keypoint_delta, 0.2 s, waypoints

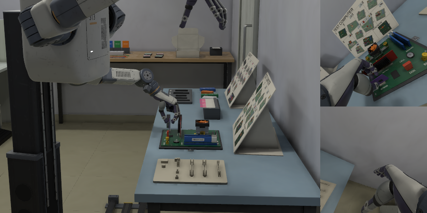R 122 95 1453, 0 100 0, 96 0 -29, 96, tips 15 -12 123, 21 106 124, 4 106 125, -13 107 122, -28 104 102. L 40 560 2141, 5 100 5, -100 5 3, 13, tips 15 -33 124, 27 -62 125, 6 -60 125, -10 -40 61, -22 -40 54. Base. Camera 1431, 0 23 97, 100 0 0

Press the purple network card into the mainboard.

R500500500 L500500500t500499500i498501500m500500500r500500502l501501503 B500500500
